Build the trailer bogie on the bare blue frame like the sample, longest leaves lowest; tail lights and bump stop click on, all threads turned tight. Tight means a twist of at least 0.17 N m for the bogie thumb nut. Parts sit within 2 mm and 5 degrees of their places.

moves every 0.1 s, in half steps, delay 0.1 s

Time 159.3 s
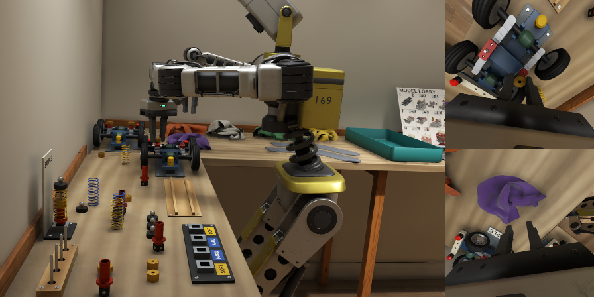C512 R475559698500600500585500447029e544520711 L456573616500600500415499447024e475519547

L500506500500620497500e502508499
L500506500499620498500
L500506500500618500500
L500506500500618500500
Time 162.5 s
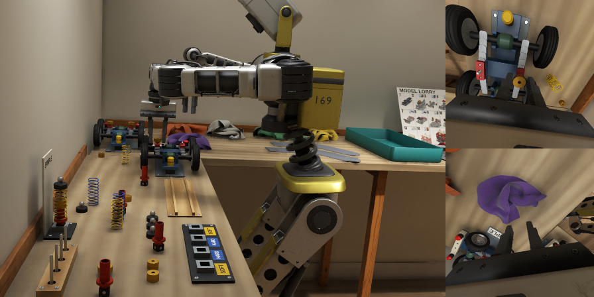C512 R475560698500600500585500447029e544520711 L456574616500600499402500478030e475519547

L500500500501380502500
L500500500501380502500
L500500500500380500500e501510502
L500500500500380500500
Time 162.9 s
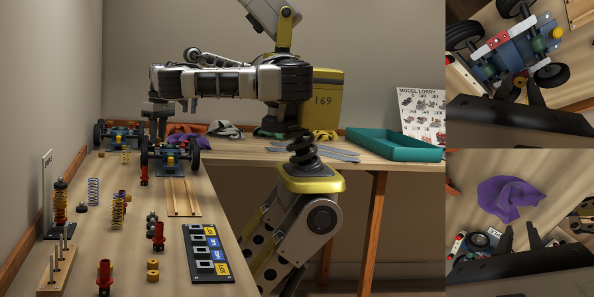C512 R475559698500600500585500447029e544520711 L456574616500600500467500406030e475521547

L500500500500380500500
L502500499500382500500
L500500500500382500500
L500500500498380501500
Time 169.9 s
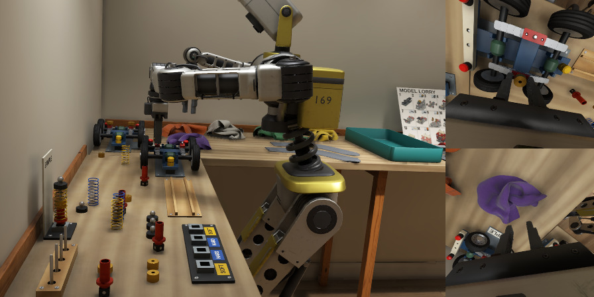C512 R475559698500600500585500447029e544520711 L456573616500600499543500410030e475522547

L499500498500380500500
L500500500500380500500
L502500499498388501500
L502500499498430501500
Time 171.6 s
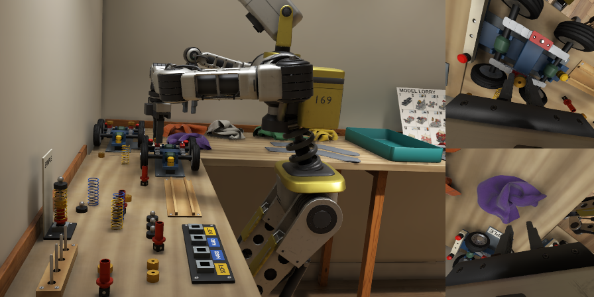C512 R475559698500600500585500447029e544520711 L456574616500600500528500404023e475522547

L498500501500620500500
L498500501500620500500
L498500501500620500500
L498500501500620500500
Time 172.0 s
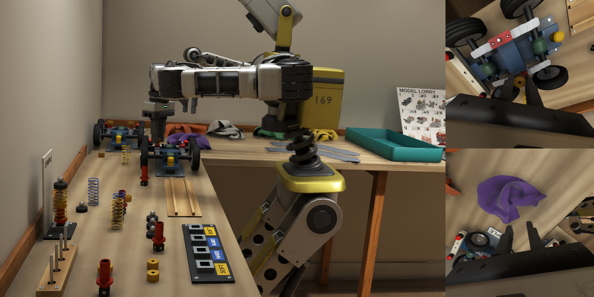C512 R475559697500600500585500447029e544520711 L456574616500600499443499418023e475520547

L498500501500620500500
L498500501502620499500
L498500501500620497500e501504502
L500500503499620498500
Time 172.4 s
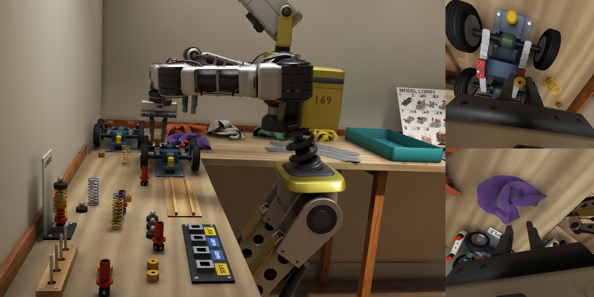C512 R475559698500600500585500447029e544520711 L456574616500600500400500505023e475519547

L500500503500620500500
L500500503502620499500
L500500503502620499500
L500500503500620497500
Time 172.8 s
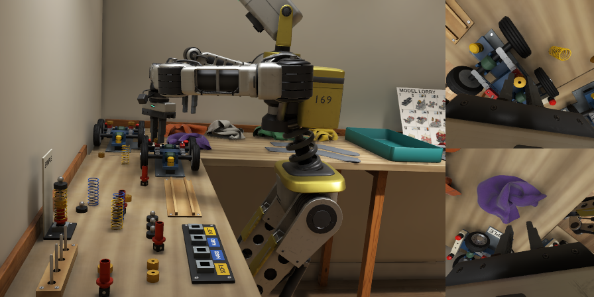C512 R475559698500600500585500447029e544520711 L456574616500600500433500574023e475518547

L501500502499620498500
L501500502500620500500
L501498502500620500500
L501498502500620500500
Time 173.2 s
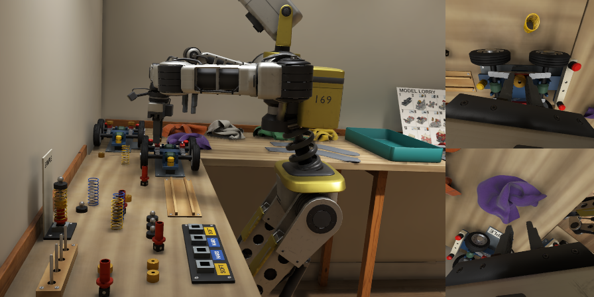C512 R475560698500600500585500447029e544520711 L456574616500600500517500599023e475517547

L500498500500620500500
L500498500499620498500
L500498500499592498500
L500498500500544500500
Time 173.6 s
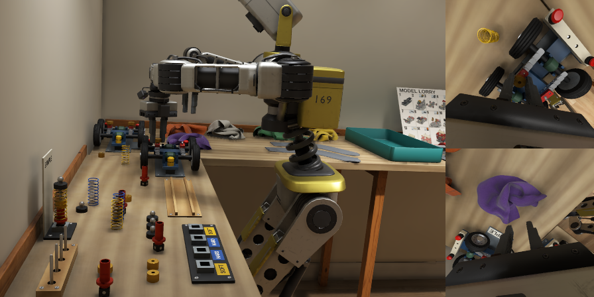C512 R475560698500600500585500447029e544520711 L456574616500600500589500546023e475516547

L500498500500512500500
hold
hold
L500498500500450500510
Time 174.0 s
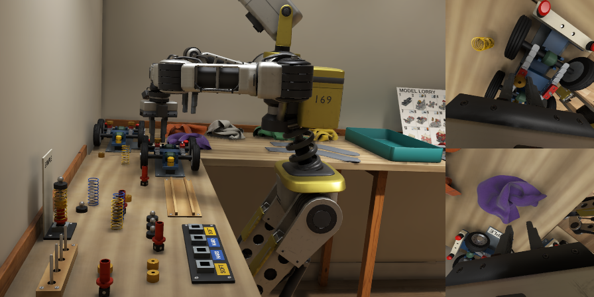C512 R475559698500600500585500447029e544520711 L456574616500600500591500541023e475516547

L500498500500400500507e500506500
L500498500500382500500
L500502500500380500500
L500500500500380500500
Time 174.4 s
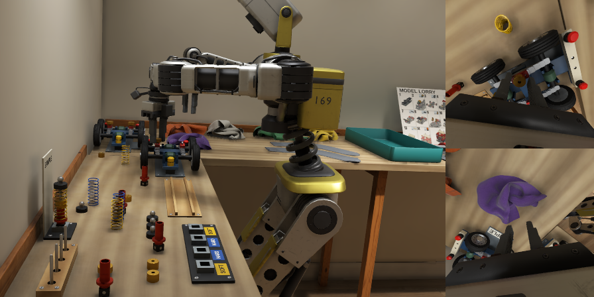C512 R475560698500600500585500447029e544521711 L456573616500600500544500590033e475517547

L500500500500380500500
L500500500500380500500
L500502500498380501500e501508502
L500500500498380501500
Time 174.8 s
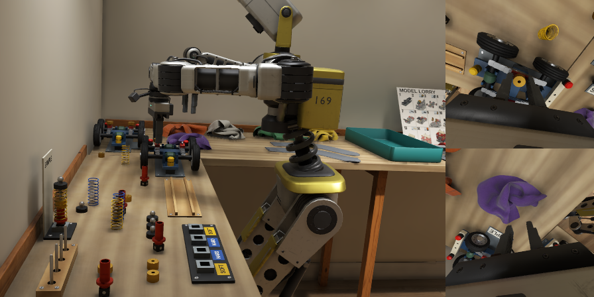C512 R475559698500600500585500447029e544520711 L456573616500600500457500590030e475517547

L500500500501382502500
L500500500501382502500
L500500500500380500500
L500500500500380500500
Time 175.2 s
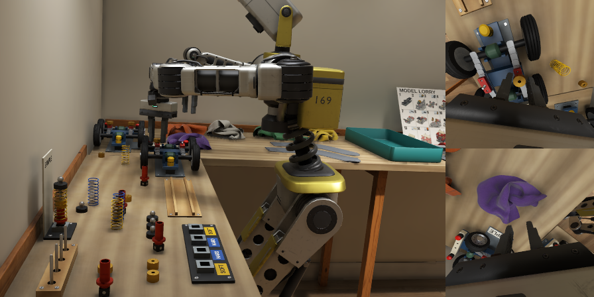C512 R475560698500600500585500447029e544520711 L456574616500600500401500512030e475518547

L500500500500380500500
L500500500500380500500e501512502
L500500500498380501500
L500500500498380501500
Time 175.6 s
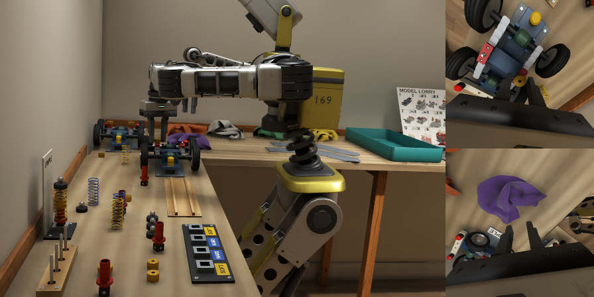C512 R475559698500600500585500447029e544520711 L456574616500600500422500438030e475520547

L500500500500380500500
L500500500501380502500
L500500500498380501500
L500500500500382500500
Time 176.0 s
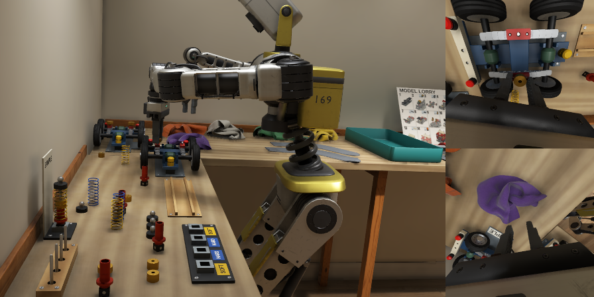C512 R475560698500600500585500447029e544520711 L456573616500600499511499401030e475521547

L500500500500382500500
L500500500500380500500
L500500500500380500500
L500500500498380501500e503512500
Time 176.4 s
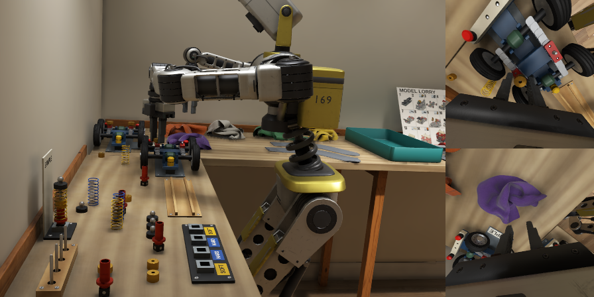C512 R475560698500600500585500447029e544520711 L456573616500600500585500447030e475522547

L502500499498388501500
L501500502500430500500
L500500500
L500500500500496500500
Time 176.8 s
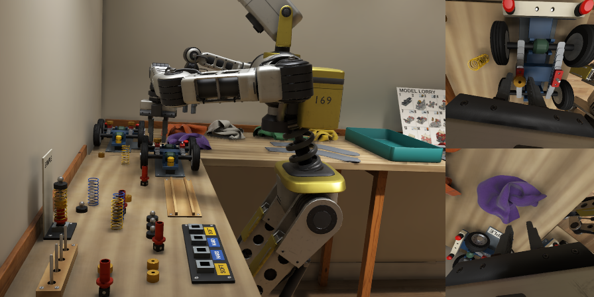C512 R475559698500600500585500447029e544520711 L456573616500600500600500497030e476524547

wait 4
L500502500
hold
hold
hold
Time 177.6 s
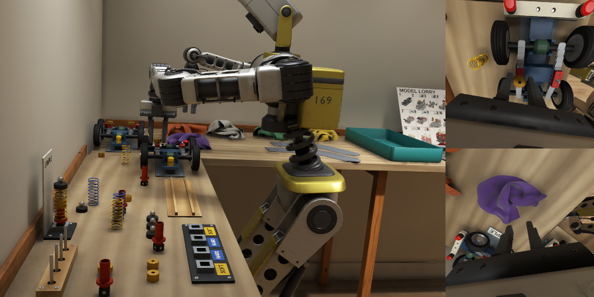C512 R475559698500600500585500447029e544520711 L456574616500600499600500498030e476524547

L500500500500550500470
L500500500500600500500
L500500500500618500500
L500500500500620500500
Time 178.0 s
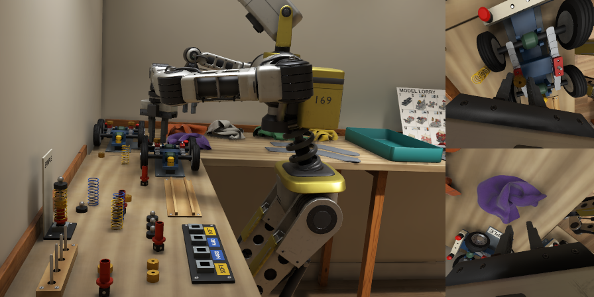C512 R475559698500600500585500447029e544520711 L456574616500600499588500452030e475523547

L500500500500620500500
L498500501500620500500
L498500501500620500500
L498500501502620499500
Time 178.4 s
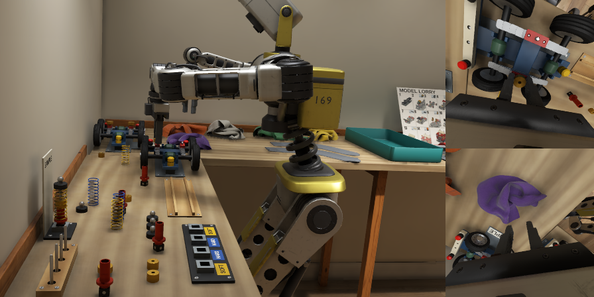C512 R475559697500600500585500447029e544520711 L456574616500600500506500400024e475521547

L498500501499620498500
L498500501500618500500
L498500501500618500500
L498500501500620500500
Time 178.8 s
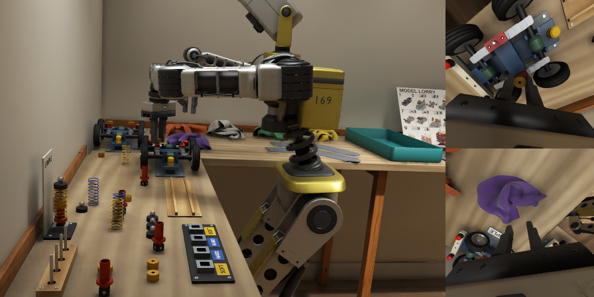C512 R475559698500600500585500447029e544520711 L456574616500600499434500425024e475520547

L498500501502620499500e500504500
L500500503502620499500
L500500503500620500500
L500500503500620500500
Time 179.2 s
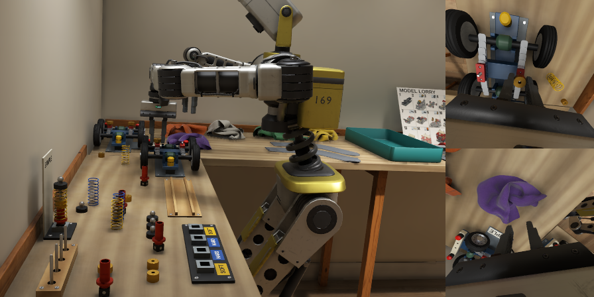C512 R475559697500600500585500447029e544520711 L456574616500600499401500516024e475519547

L500500503502620499500
L500500503500620497500
L500500503499620498500
L501498502500620500500
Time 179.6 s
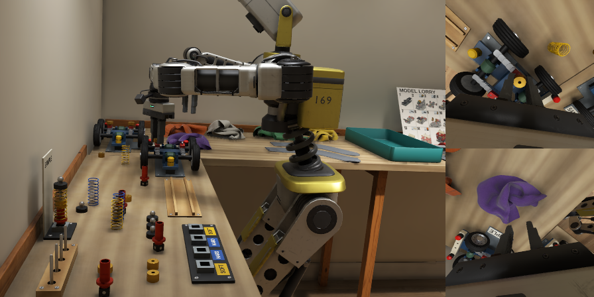C512 R475559697500600500585500447029e544520711 L456574616500600500451500587024e475518547

L501498502500620500500
L501498502499620498500
L501498502499620498500
L501498502499620498500
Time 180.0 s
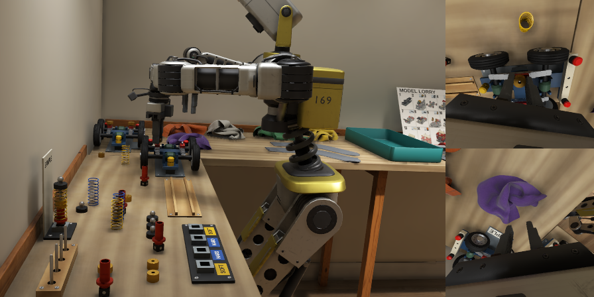C512 R475559698500600500585500447029e544520711 L456574616500600500527500596024e475517547

L500498500500620500500
L500498500500612500500
L500498500500570500500
L500498500500526500500
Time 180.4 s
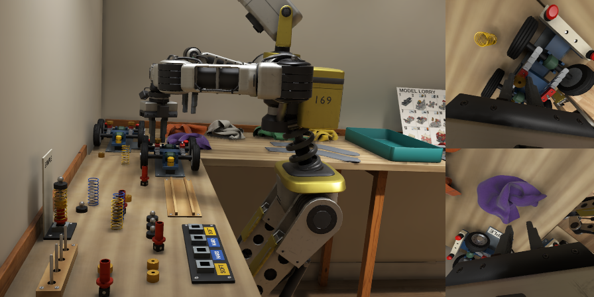C512 R475559698500600500585500447029e544520711 L456574616500600500589500545024e475516547

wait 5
L500496500
hold
hold
L500496500500452500510
L500496500500402500506
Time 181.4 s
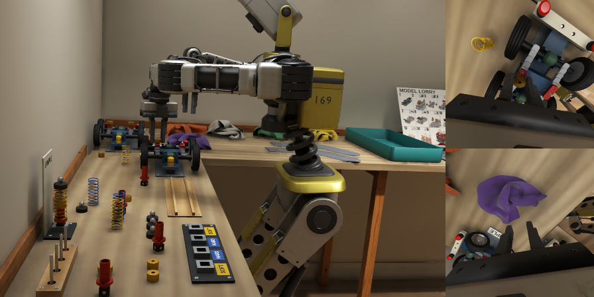C512 R475560698500600500585500447029e544520711 L456574616500600500590500544026e475516547

L500498500500384500500e501510502
Re500502500 L500502500500384500500
L500502500500384500500
L500502500500384500500
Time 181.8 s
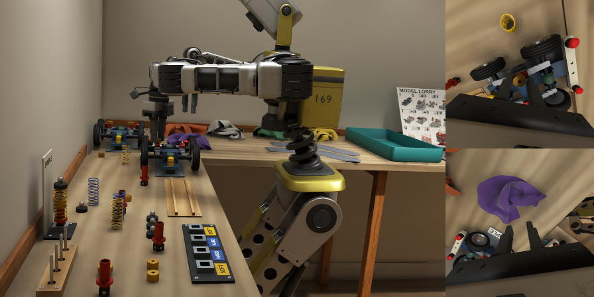C512 R475559698500600500585500447029e544520711 L456573616500600500535500594030e475518547

L500498500500384500500
L502500499500384500500
L500500500500384500500
L500500500501382502500
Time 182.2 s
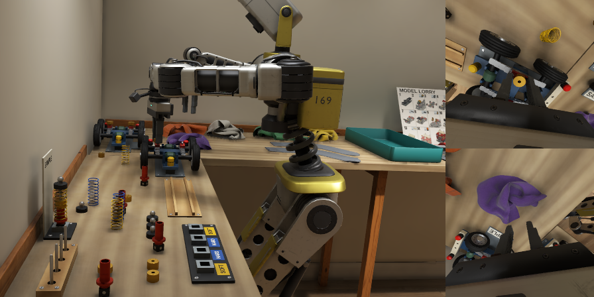C512 R475559698500600500585500447029e544520711 L456573616500600499451501587030e475518547

L500500500501382502500
L500500500500384500500
L500502500500384500500
L501502502500384500500
